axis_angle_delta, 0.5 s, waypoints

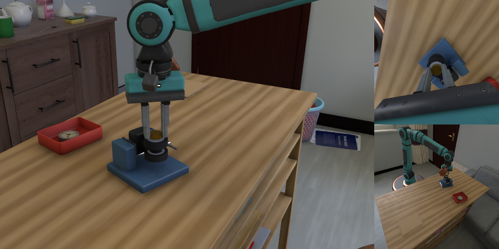R 694 116 888, 0 0 -100, 89 46 0, 25. Camera 436 847 1246, 23 -88 -40, -97 -26 1

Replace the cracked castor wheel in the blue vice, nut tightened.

position: 0.0 0.0 0.0; rotation: 0.00 0.00 -1.00 55.2; gripper: 0.0
